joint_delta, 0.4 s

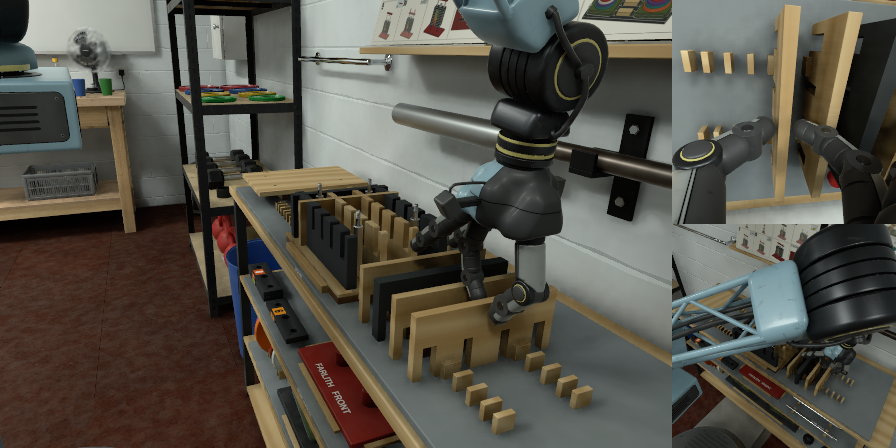R joints 70 58 44 101 -46 44 -89, 601 -408 106, 2 13 -99, 10 99 13, 16, tips 0 -21 176, 30 125 157, 0 19 178, -30 124 158. Torso joints 585. Camera 180 -799 389, 44 83 -33, 88 -47 1

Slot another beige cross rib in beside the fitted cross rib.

R500500500500500499500488t500506500i500500500m500493500r500502499
